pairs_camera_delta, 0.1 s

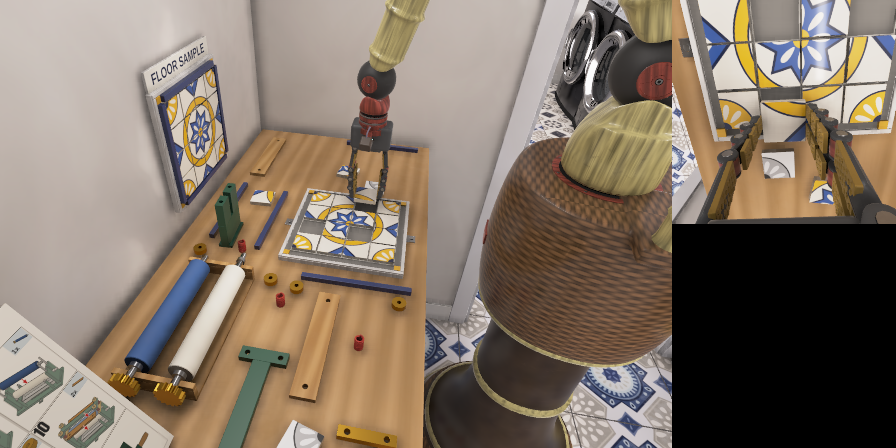R 78 -90 1058, -3 78 62, -98 -15 13, 54. Base. Camera 646, 3 -79 -62

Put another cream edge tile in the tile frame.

position x=+0 y=+13 z=-4 rotation rx=-0.4 ry=-0.2 rz=-0.5 grip=-9 | base forward=+0 left=+0 turn_left=+0.0
